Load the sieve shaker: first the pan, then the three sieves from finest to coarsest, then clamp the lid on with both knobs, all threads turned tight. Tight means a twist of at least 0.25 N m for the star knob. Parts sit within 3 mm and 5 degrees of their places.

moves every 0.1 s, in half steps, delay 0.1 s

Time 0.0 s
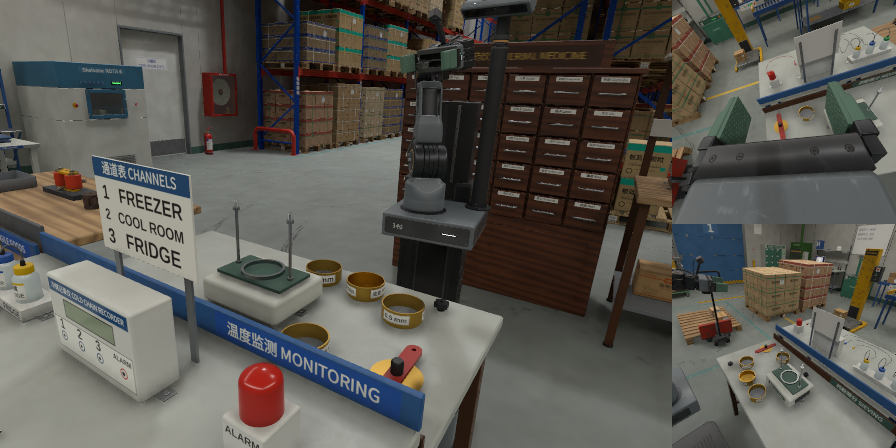C518 R551484510437515424424508564094e580481633

hold
B501500495
B504500482
R497500499 B507500463
B509500447
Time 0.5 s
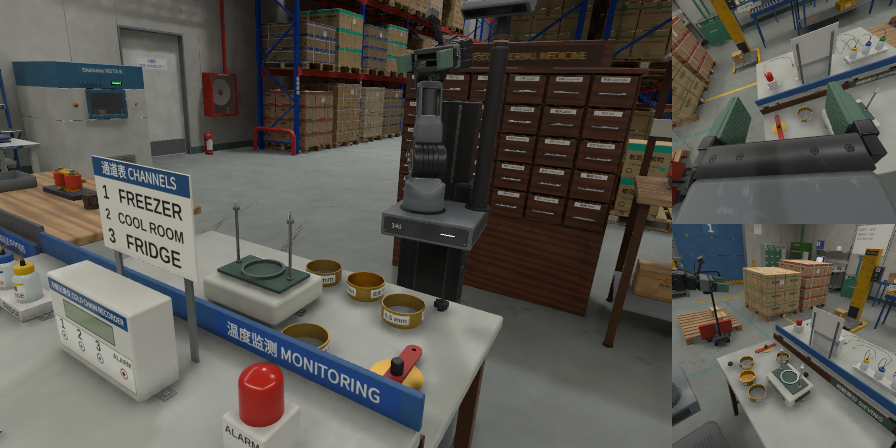C518 R547484511435515426426508566094e580481632

B511499437
R499500503 B513499433
R498500501 B513499435
B511499443
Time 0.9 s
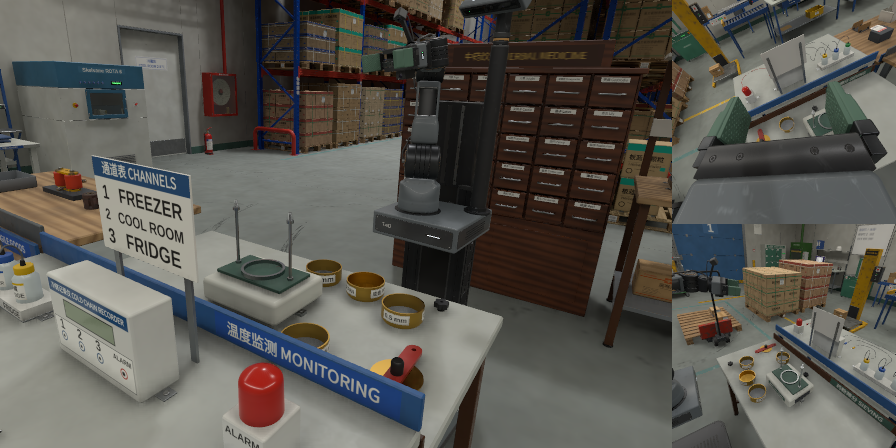C518 R521484517421515441441508581094e579481629

B508500456
B505500472
R502500499
R504500498
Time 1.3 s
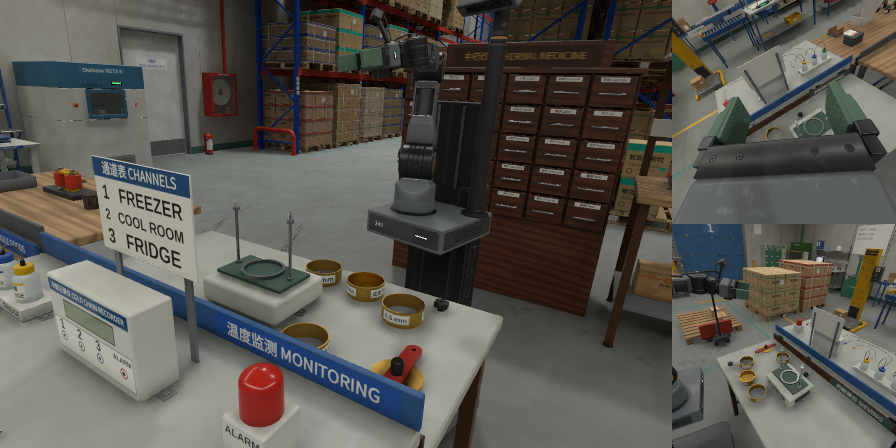C518 R510484521416515449449508586094e579481627

hold
hold
hold
hold
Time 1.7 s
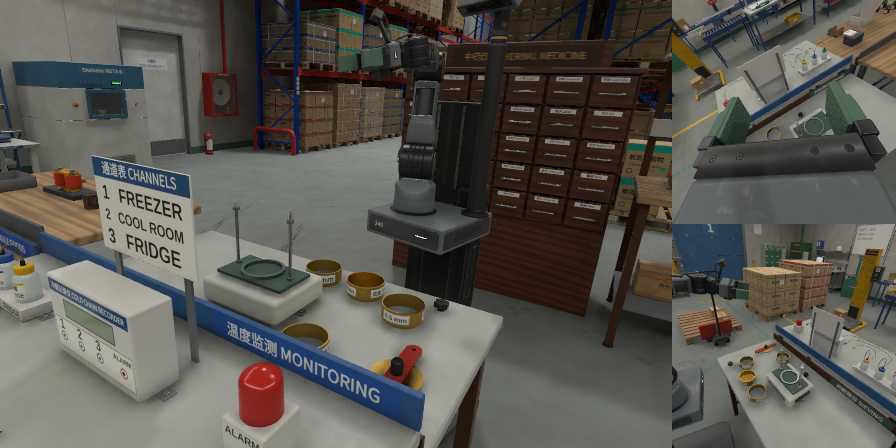C518 R511484521416515448449508586094e578481627

R500512500500500500460
R501526502502500499460
R504550503503500496460
R506572504504502494500
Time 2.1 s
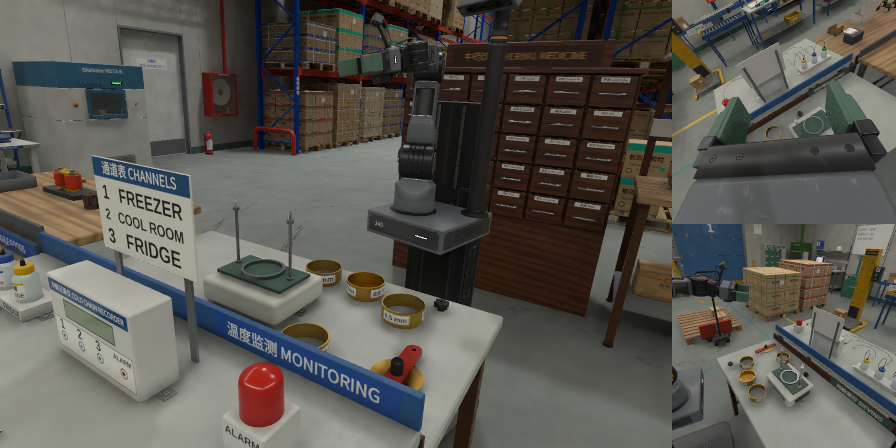C518 R511488521416516448449507586094e579481627

R506592504508502489460
R504604504511504486460
R504610504511504486460
R506610504511504486465
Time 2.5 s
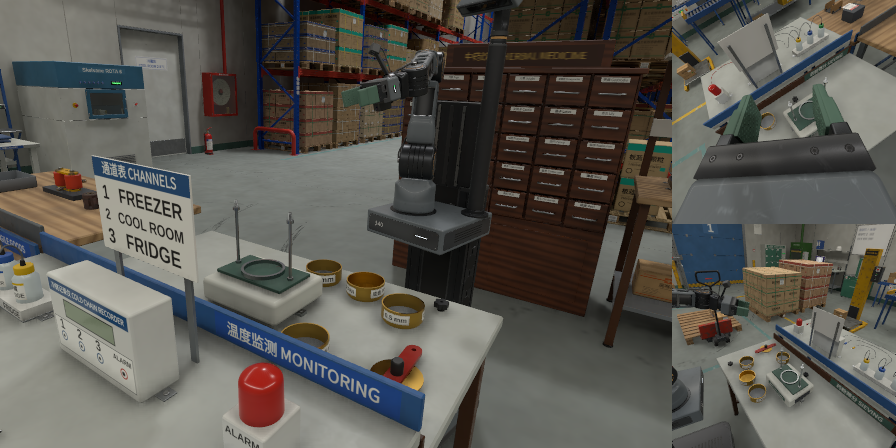C518 R512511522417527452452506587055e577480626

R508610503510502484500
R506608504510502484500
R504608504511504486500
R507610505512504485500
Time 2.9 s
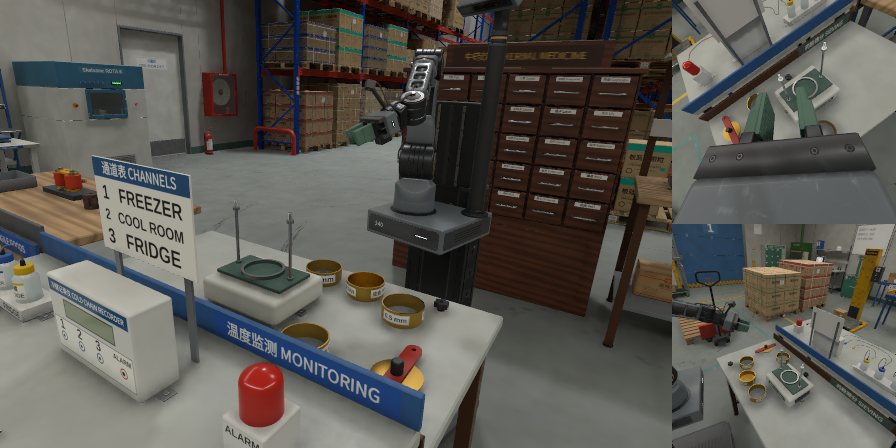C518 R513532523419538456454505589029e576479621

R509610504512502483500
R507608505510502484500
R507608505510502484500
R507608505510502484500
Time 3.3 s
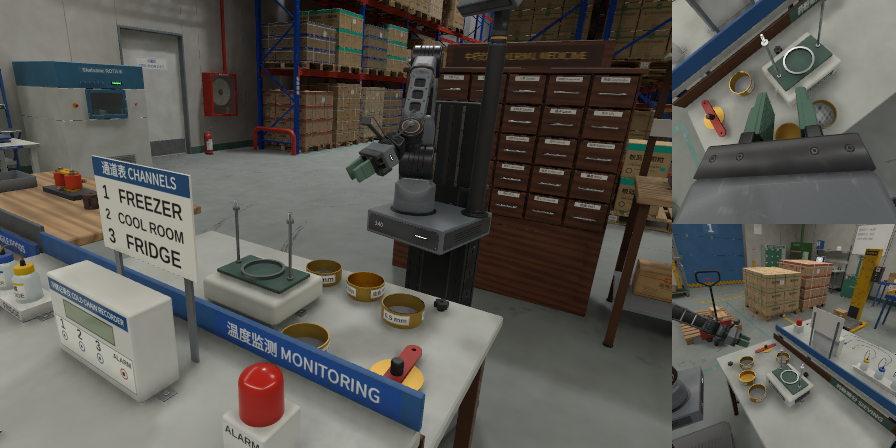C518 R515558524424552462456503590029e571477605

R508608507510504484500
R510606506508504485500
R511606508508502485500
R512608510510502484500
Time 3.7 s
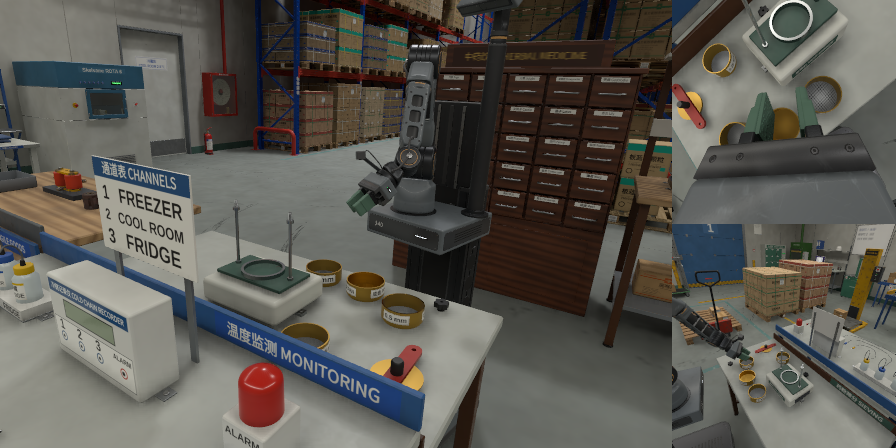C518 R517582525430563467459501591029e566480587

R513608512509502482500
R513604512507502483500
R513594512507502487500
R510580511506502490500
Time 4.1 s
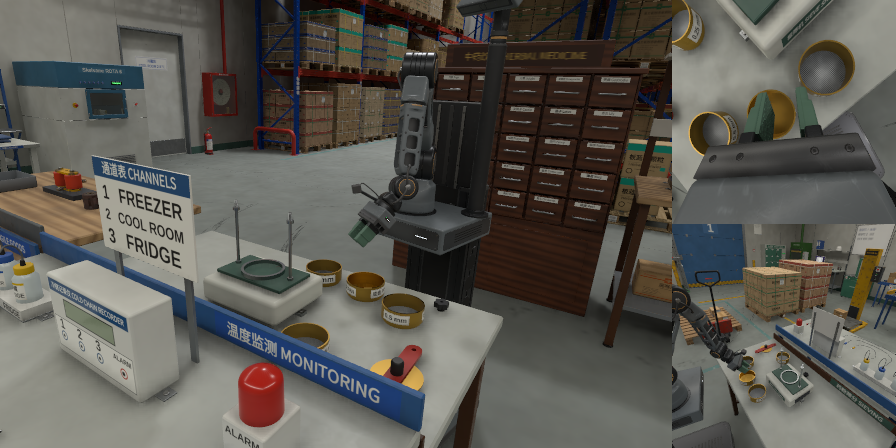C518 R520604528437573473460500592029e559488568

R508556507
R504534504
R504516503
hold
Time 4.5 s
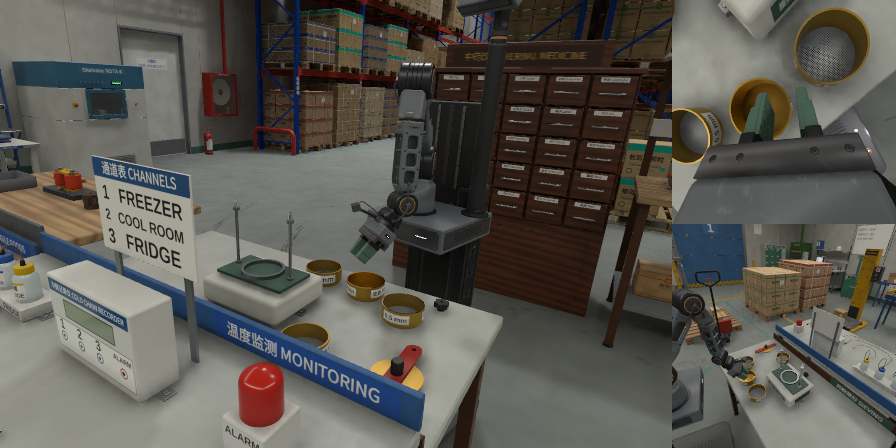C518 R521613529438574474461500592029e557494560

hold
hold
hold
R497512499
R495526498
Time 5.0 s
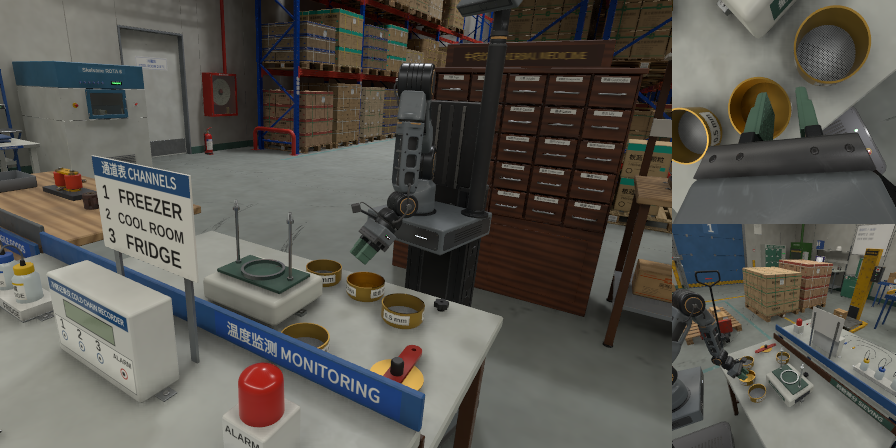C518 R521613529438574474461500592029e557494560

R493546499
R495558498499498498487
R497550499
R498534501500500500500
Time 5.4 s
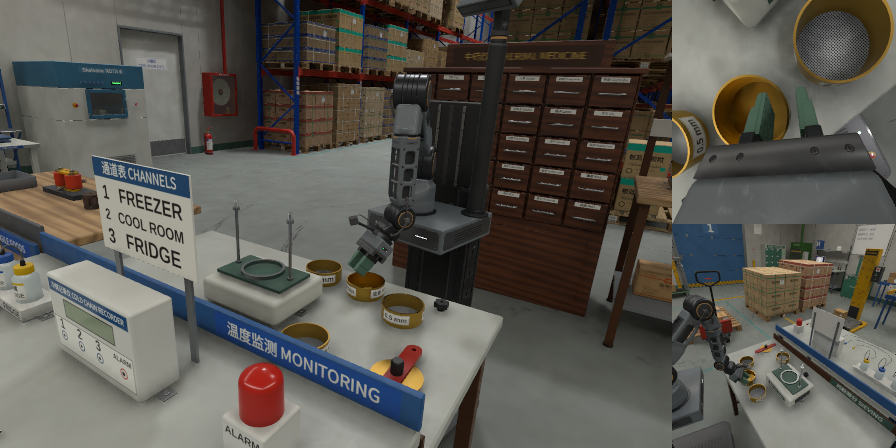C518 R520624528439575474460500592029e554501552

R500516500
R500506500
hold
R500500500500500500483
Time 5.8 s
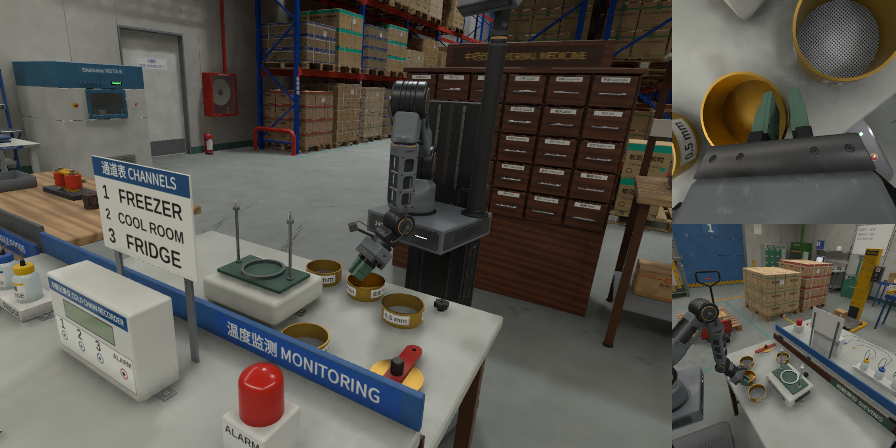C518 R519627528439575474460500592016e552505549

hold
hold
hold
hold
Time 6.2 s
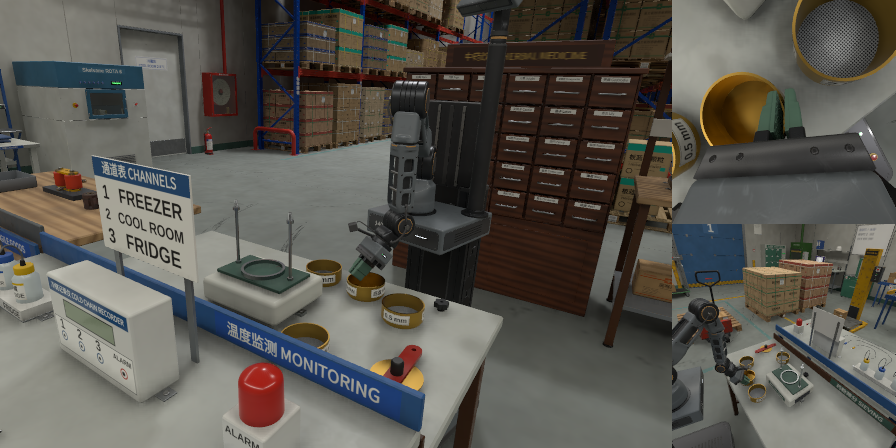C518 R519627528439575474460500592006e552505549

hold
R500488500
R500476500
R496460500
R486446498
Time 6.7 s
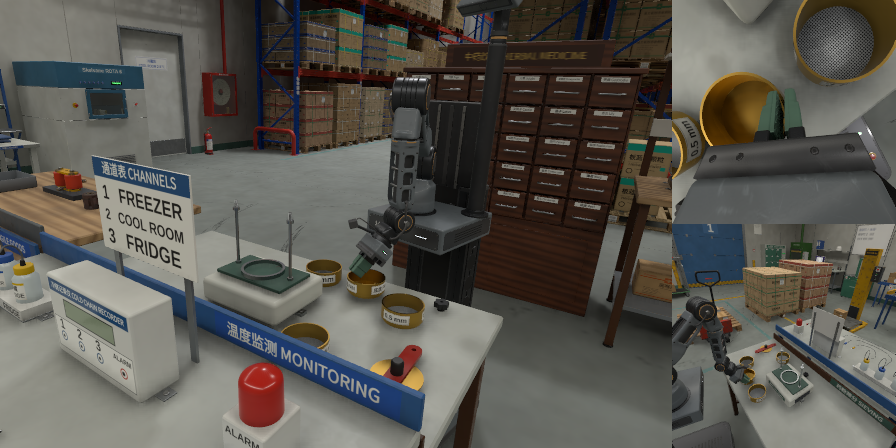C518 R519622528439575474460500592006e553501552

R468432498499504498500
R450424498499506498500
R435426499501506497500
R423436499501506497500
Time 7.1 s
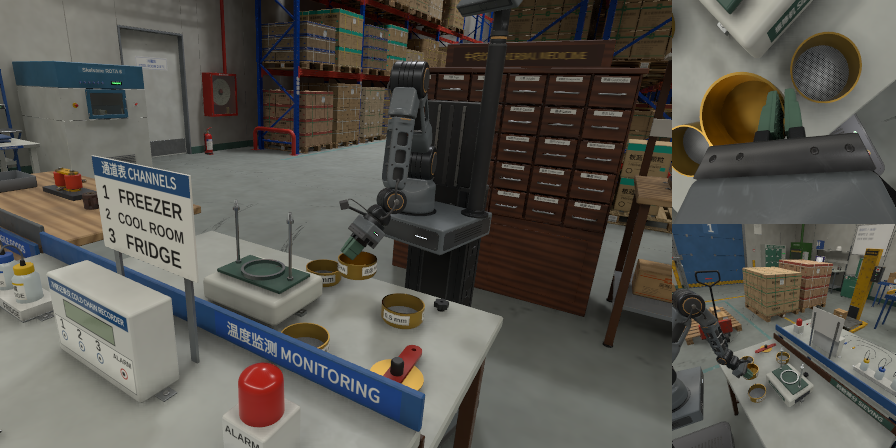C518 R511609528439575475463500593006e553492563

R412450499499506498500
R404462501500506500500
R403472502500506500500
R402480500500506500500
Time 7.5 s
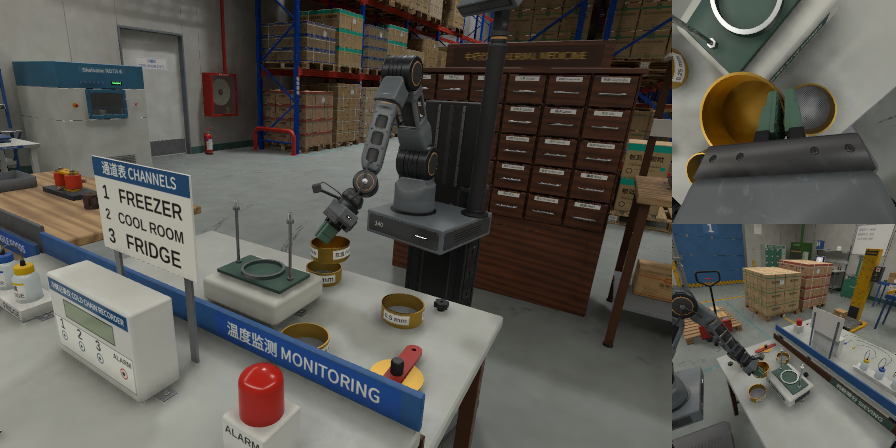C518 R492599528439577479467500594006e549488573

R399486495498504501500
R398492489499504503500
R400496479499506503500
R405500467499506503500
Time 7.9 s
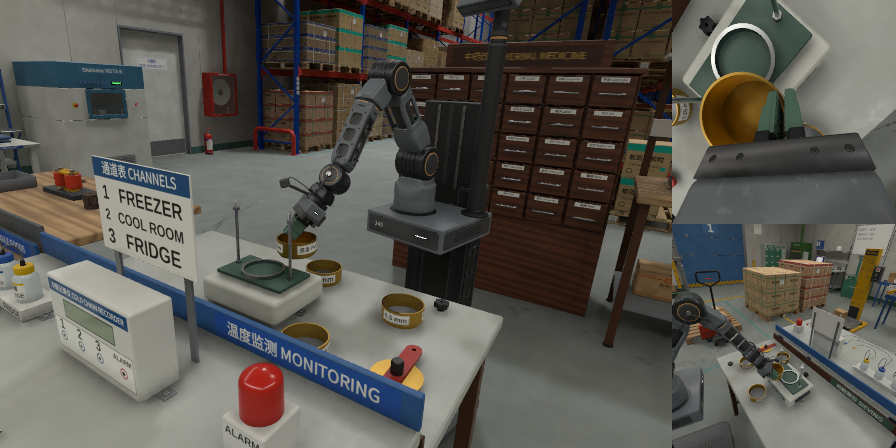C518 R470597526438576481470500595006e540492574

R421506459499504503500
R439512459499502503500
R461512466
R479510477
